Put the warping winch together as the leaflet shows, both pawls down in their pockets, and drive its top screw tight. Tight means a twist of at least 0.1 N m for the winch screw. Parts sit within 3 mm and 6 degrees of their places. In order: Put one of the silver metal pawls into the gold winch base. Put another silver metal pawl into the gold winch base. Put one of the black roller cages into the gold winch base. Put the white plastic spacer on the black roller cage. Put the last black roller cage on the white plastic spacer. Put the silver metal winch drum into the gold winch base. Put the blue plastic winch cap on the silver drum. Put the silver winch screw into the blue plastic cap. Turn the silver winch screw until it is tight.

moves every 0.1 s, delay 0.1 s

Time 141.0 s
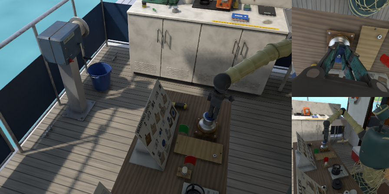C542 R595742485500600500465500406019e702659533

R500500504500466500481e502511505
R500502502500480500500
R500501500500492500500
hold
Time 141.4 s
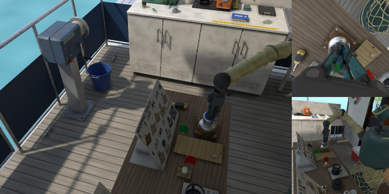C542 R595743486500600500506500400009e704665536

R500500499500501500500
R500500498500509500500
R500500497500520500500
R499500495500534500500
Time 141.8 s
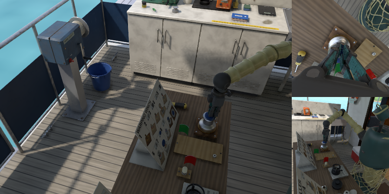C542 R595743486500600500498500400009e704664535

R498500494500544500500e495486493
R497500494500550500500e494484492
R496500494499552500500e493481489
R495500495499553500500e492479487
